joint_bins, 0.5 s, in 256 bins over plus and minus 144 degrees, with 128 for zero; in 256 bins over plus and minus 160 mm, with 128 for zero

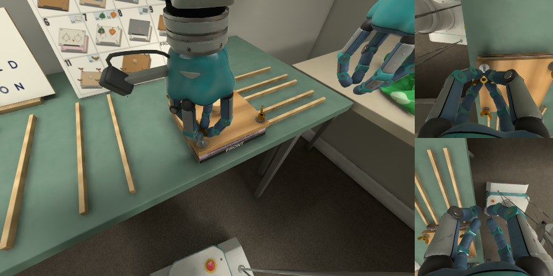R joints 30 81 -40 137 -103 86 103, 292 -342 928, -1 -1 -100, -75 66 0, 16, tips 0 -15 123, 16 0 123, 0 15 123, -15 0 123. L joints 76 5 -79 88 -107 86 148, 323 -80 882, 0 0 -100, 63 77 0, 10, tips 0 11 123, 11 0 123, 0 -12 123, -12 0 123. Torso joints 487. Base. Head -20 50. Camera 149 -26 1076, 60 -22 -77, -34 -94 0

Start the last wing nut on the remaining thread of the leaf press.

128 128 128 128 128 128 128 33 128 128 128 128 128 128 128 128 128 128 128 128 127 128 127 127 127 127 127 0 128 128 128 128 128 128 128 128 128 128 128 128 128 128 128 128 128 128
